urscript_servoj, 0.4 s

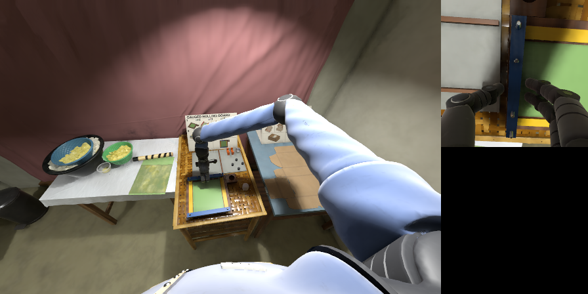R joints 80 17 -113 90 -64 -10 -17, 714 1 63, 0 0 -100, -100 1 0, 40, tips 0 -32 177, 15 30 178, -15 31 179. Torso joints 872. Base. Camera 139 -16 935, 69 -11 -72, -16 -99 0
servoj([1.3972, 0.2963, -1.9742, 1.5732, -1.1162, -0.1684, -0.2901])
rq_move(188)
set_thumb([0.000, -0.032, 0.177])
set_index([0.015, 0.030, 0.178])
set_middle([-0.015, 0.031, 0.179])
set_torso([0.872])
set_base([0.000, 0.000, 0.0000])

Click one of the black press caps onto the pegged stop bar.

servoj([1.4656, 0.3663, -1.9673, 1.6177, -1.1381, -0.1218, -0.3162])
rq_move(216)
set_thumb([0.000, -0.023, 0.177])
set_index([0.015, 0.021, 0.178])
set_middle([-0.015, 0.020, 0.179])
set_base([0.000, 0.000, -0.0002])
